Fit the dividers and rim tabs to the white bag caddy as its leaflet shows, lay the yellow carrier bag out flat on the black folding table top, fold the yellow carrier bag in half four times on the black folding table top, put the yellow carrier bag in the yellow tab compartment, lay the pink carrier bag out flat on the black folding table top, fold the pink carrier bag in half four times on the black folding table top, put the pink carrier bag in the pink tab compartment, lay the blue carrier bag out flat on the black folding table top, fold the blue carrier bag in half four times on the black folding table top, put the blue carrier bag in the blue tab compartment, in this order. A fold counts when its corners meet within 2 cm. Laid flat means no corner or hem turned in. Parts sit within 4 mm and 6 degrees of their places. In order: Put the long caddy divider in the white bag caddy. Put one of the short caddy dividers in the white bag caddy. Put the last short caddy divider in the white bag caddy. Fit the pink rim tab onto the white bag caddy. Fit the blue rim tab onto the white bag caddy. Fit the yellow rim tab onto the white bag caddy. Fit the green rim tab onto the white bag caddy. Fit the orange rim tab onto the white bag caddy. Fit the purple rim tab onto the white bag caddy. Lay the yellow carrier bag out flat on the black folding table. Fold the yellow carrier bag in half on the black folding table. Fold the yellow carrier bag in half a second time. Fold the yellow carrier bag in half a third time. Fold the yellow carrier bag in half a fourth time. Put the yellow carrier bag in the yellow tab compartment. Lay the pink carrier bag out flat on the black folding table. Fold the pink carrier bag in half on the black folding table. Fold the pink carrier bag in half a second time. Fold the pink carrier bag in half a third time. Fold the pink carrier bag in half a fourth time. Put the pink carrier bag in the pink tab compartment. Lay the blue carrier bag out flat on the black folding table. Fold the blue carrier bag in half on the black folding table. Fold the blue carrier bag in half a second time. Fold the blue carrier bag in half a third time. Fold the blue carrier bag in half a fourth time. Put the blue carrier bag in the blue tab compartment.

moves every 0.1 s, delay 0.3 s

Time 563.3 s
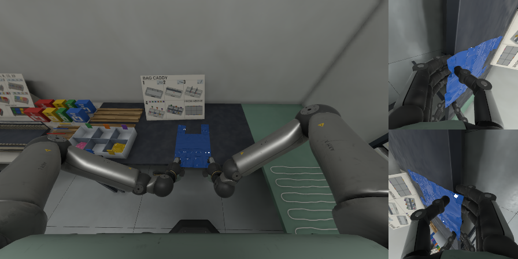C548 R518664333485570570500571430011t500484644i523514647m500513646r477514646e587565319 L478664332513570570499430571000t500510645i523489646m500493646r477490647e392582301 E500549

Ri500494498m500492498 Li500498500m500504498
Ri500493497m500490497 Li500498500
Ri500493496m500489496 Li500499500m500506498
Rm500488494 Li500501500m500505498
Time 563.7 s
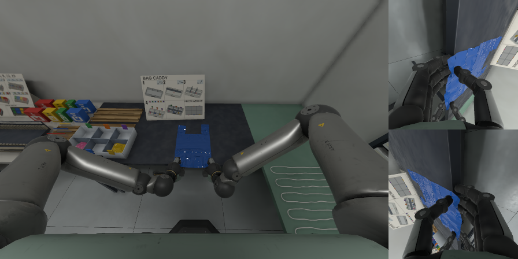C548 R518664333485570570500571429000t500491645i523512647m500508646r477510647e587566319 L478664333513570570499430571000t500509645i523489647m500492646r477490647e392582301 E500549

Rt500502499m500488494
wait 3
R499496501499498500500 L502497499499502499500
R499493501497496501500 L502494499497504499500e478516474
R499491500496496501500i500503502m500500499 L502492498496504499500e476519469
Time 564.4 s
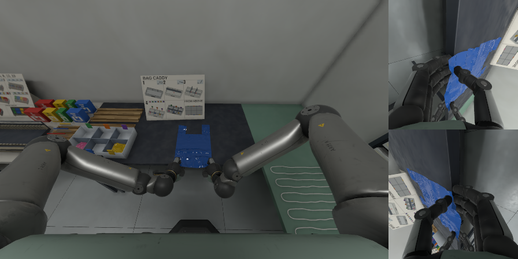C548 R518664333485570570500571429000t500489645i523509645m500506646r477510647e587566319 L478664333513570570499430571000t500509644i523489647m500492646r477490647e392582301 E500549

R499490500496496501500i500504503e507482499 L499491498496504499500m500504498e481515472
R500490499496496501500i500504503e511483497 L501490498496505498500m500502499e486511478
R500490498496496502500i500503502e513486496 L500490498496505499500e490509483
R500489499496495502500i500501500m500499500e516488494 L500489499497504499500e494506489
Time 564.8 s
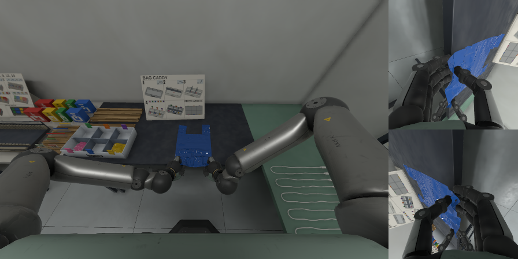C548 R517662332482573566503568426000t500489645i523509645m500506646r477510647e587560320 L479662332517573566501432574000t500509645i523488647m500492646r477490647e385587292 E500549

R500488499496495501500i500499499e518490492 L500489499496504499500e498502496
R500486500495496501500e519494491 L500487499494504499500e503500503
R500484500493498501500e519497490 L500485499493503500500e508497511
R500483500492498501500e517495490 L500484500492502500500
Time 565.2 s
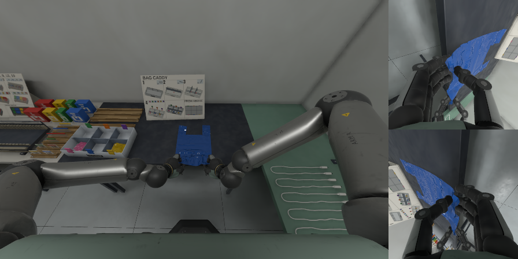C548 R517658332476576560506563423000t500490645i523513648m500508646r477510647e593554318 L479657332523576561505436577000t500509645i523489647m500492646r477490647e380590284 E500549

R501482500492498501500e512488494 L499482500491501500500
R501482500492498500500i500499500e505482497 L499483499492501501500
R500481500492499500500 L500482500492502501500
R499482500493500500500 L501482501492501501500e508480518
